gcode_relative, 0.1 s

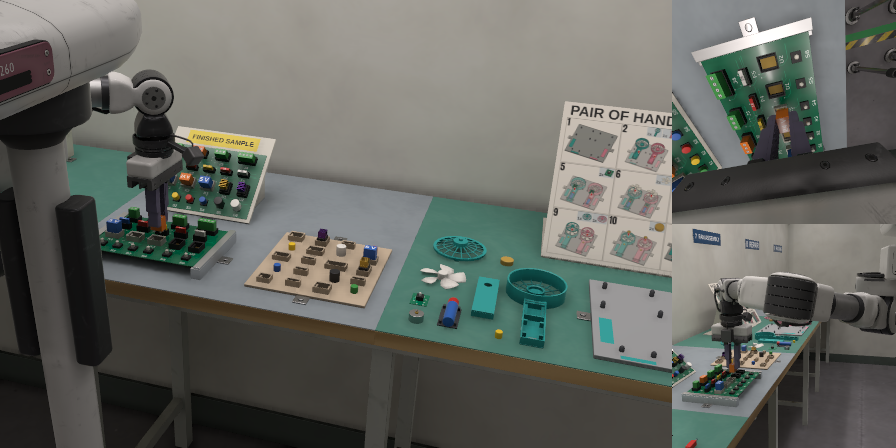R 657 12 876, 0 0 -100, -100 4 0, 15. Camera -449 -550 1427, 89 19 -41, 23 -97 5

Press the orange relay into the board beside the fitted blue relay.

G91 G1 X1.3 Y12.4 Z-2.2 A0.0 B0.0 C0.0 S0.0
